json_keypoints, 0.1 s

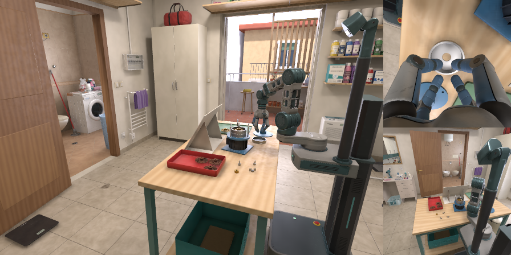R 395 -158 97, 0 1 -100, 89 -45 -1, 31, tips 0 -25 157, 25 0 157, 0 25 158, -25 0 158. Base. Camera 291 1434 585, 36 -88 -29, -93 -38 -1
{"arm": {"points": [395.7, -159.0, 216.9, 372.8, -146.3, 97.1, 418.1, -169.1, 96.8], "thumb": [0.0, -24.8, 157.4], "index": [24.6, 0.0, 157.1], "middle": [0.0, 24.9, 157.6], "ring": [-24.8, 0.0, 157.5]}, "base": [0.0, 0.0, 0.000]}

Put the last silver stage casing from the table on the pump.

{"arm": {"points": [394.8, -159.1, 204.7, 371.9, -147.4, 84.8, 417.3, -170.3, 84.7], "thumb": [0.0, -24.9, 157.6], "index": [25.1, 0.0, 157.6], "middle": [0.0, 25.0, 158.0], "ring": [-25.0, 0.0, 158.0]}, "base": [-0.1, 0.0, 0.000]}
